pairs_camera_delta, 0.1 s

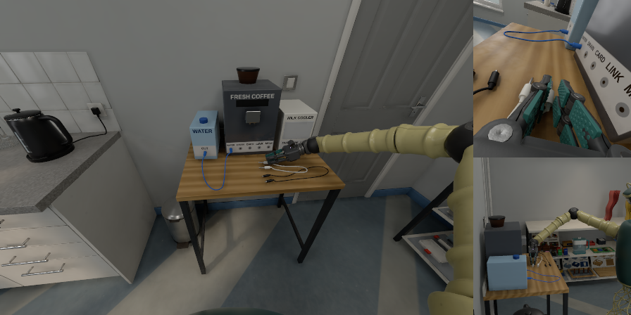R 180 8 868, -91 31 27, 5 -57 82, 15. Camera 540, 0 -82 -57

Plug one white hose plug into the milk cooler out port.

position x=+7 y=-20 z=-15 rotation rx=+0.0 ry=+3.3 rz=+2.3 grip=-15
